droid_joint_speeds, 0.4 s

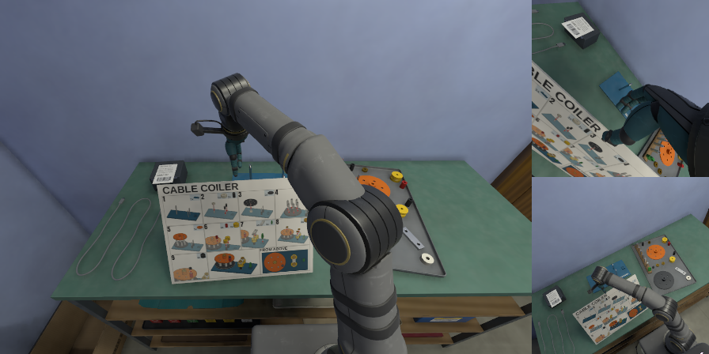R joints -17 23 19 64 -16 80 30, 476 230 295, -33 -2 -94, 94 6 -33, 45, tips 13 10 105, 18 68 105, 3 68 105. Torso joints 516. Base. Camera 23 158 675, 74 -1 -67, -2 -100 0

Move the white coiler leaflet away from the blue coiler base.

[0.00, -0.01, 0.00, 0.00, 0.00, 0.00, 0.00, 0.44, 0.000, 0.000, 0.000, 0.000, 0.000, 0.000, 0.000, 0.000, 0.000, 0.000, 0.000, 0.000, 0.000]
